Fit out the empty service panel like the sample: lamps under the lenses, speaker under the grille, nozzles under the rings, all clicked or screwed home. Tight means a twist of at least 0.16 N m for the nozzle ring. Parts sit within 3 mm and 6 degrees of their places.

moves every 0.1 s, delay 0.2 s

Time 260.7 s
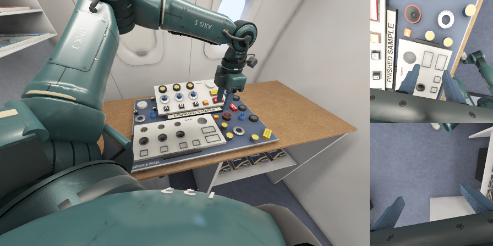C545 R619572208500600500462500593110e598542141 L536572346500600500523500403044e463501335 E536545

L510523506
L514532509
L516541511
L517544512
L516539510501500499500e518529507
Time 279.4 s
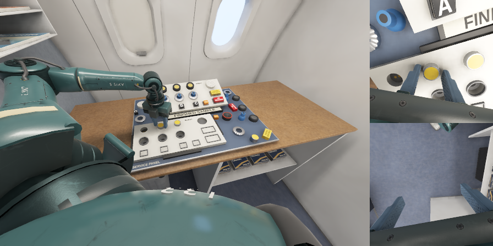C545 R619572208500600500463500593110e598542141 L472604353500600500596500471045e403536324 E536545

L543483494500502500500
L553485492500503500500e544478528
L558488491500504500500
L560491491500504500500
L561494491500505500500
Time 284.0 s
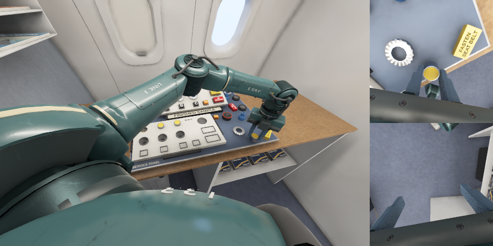C545 R619572208500600500463500593110e598542141 L575605334501600500585499447030e498534332 E536545

L441486505499503501500
L437489505499504501500
L436491506500504501500
L436493506500504501500
L436494505499505501500
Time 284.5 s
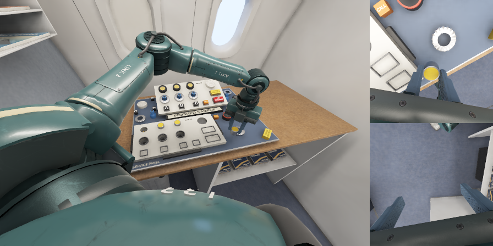C545 R619572208500600500463500593110e598542141 L547598337501600500582499443030e469525343 E536545

L435495505499505500500
L435496506500505500500e435501493
L435497506500504501500e436501487
L436498506500504501500
L436500506500504501500
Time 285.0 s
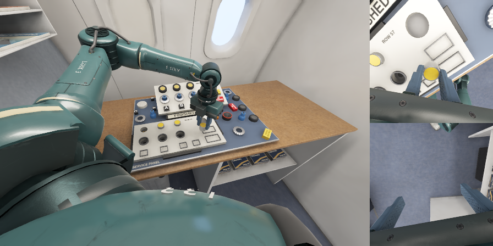C545 R619572208500600500463500593110e598542141 L513595341502600500577499437030e435525341 E536545

L436501506500505501500
L436503506500505501500
L437504506500504501500
L439506506499503501500
L443508505499503500500
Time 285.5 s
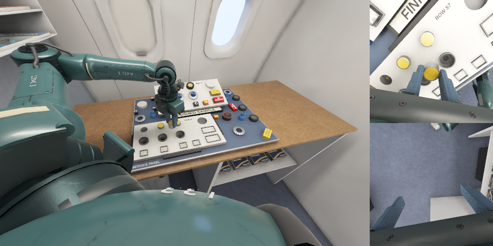C545 R619572208500600500463500593110e598542141 L480595345501600501572500431030e403535324 E536545

L452510505500503500500
L462511504
L475510503
L486509502500500501500
L494506502e499504497
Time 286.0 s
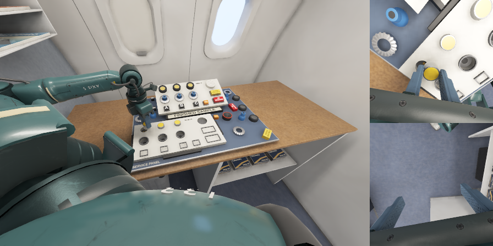C545 R619572208500600500463500593110e598542141 L454600347501600500569499428030e389545307 E536545

L498503501e500504499
hold
hold
hold
L500501501
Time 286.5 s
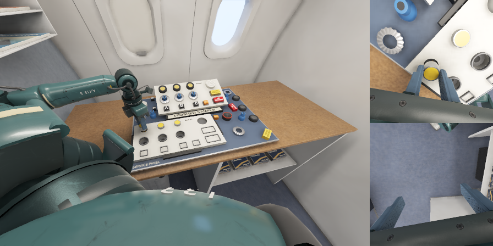C545 R619572208500600500463500593110e598542141 L452602348500600500569500428030e388546306 E536545

L500503502
L500504501
L500505501
L500505500
L500504500
L500503500
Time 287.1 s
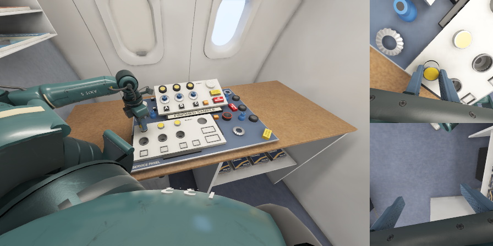C545 R619572208500600500463500593110e598542141 L452604348500600500569500428030e389546306 E536545

hold
L500501500
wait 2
L500504500
L500507500
L500510500
